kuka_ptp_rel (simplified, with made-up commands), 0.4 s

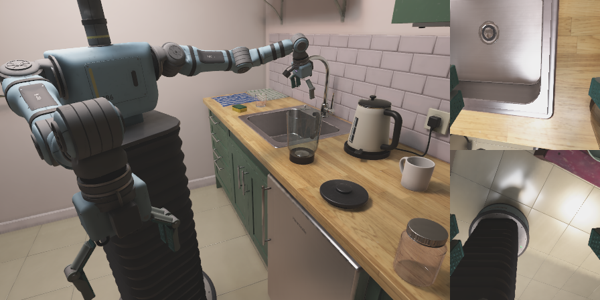R joints 70 0 45 0 -115 0, 553 -211 216, 0 0 -100, 0 -100 0, 120. L joints 32 78 45 41 -92 16, 226 766 242, -8 35 -93, 89 -40 -22, 120. Torso joints 489. Camera 877 -283 545, -69 58 -43, 67 74 -7

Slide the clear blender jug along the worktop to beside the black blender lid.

R: PTP_REL {A1 0.10, A2 0.00, A3 -0.26, A4 0.00, A5 0.15, A6 0.00}
L: PTP_REL {A1 2.45, A2 -1.60, A3 1.58, A4 -4.12, A5 -1.82, A6 4.06}
L: GRIP(80.0)
